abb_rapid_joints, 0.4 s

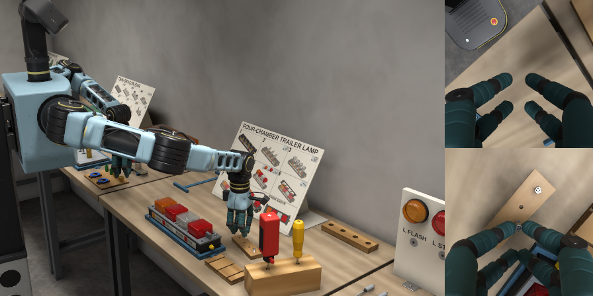R joints 76 48 -98 76 -96 69 -9, 533 -309 925, 1 -1 -100, -78 -63 -1, 6, tips 18 -11 131, 19 11 131, -19 6 131, -19 -8 131. L joints 92 63 -118 133 -107 71 132, 332 204 972, 0 0 -100, 52 85 0, 13, tips 18 14 131, 19 -15 131, -19 -14 131, -19 15 131. Torso joints 819. Base. Camera -158 -1502 1666, 44 83 -33, 88 -47 -1
T_ROB_R: MoveAbsJ [75.7,48.4,-97.7,76.2,-95.9,69.3,-9.1], vmax, fine, tool0;
T_ROB_R: g_MoveTo 5.6;
T_ROB_R: Set_thumb [18.5,-10.8,130.7];
T_ROB_R: Set_index [18.6,11.0,131.4];
T_ROB_R: Set_middle [-18.6,5.5,130.8];
T_ROB_R: Set_ring [-18.6,-7.9,130.6];
T_ROB_L: MoveAbsJ [92.4,62.6,-117.6,132.8,-107.2,70.9,131.6], vmax, fine, tool0;
T_ROB_L: g_MoveTo 13.0;
T_ROB_L: Set_thumb [18.4,14.4,131.4];
T_ROB_L: Set_index [18.6,-14.7,131.3];
T_ROB_L: Set_middle [-18.6,-14.3,130.9];
T_ROB_L: Set_ring [-18.6,14.7,130.9];
Set_torso [819.2];
Set_base [0.0,0.0,0.0];

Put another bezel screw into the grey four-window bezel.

T_ROB_R: MoveAbsJ [81.7,49.6,-100.2,102.3,-105.8,74.7,12.0], vmax, fine, tool0;
T_ROB_R: g_MoveTo 0.0;
T_ROB_R: Set_thumb [18.5,-8.9,129.9];
T_ROB_R: Set_index [18.6,7.4,129.8];
T_ROB_R: Set_middle [-18.6,3.7,129.9];
T_ROB_R: Set_ring [-18.6,-5.5,129.4];
T_ROB_L: MoveAbsJ [92.4,62.6,-117.6,132.8,-107.2,70.8,131.5], vmax, fine, tool0;
T_ROB_L: g_MoveTo 12.9;
T_ROB_L: Set_thumb [18.4,15.1,131.5];
T_ROB_L: Set_index [18.6,-14.7,131.4];
T_ROB_L: Set_middle [-18.6,-14.4,130.8];
T_ROB_L: Set_ring [-18.6,14.0,130.9];
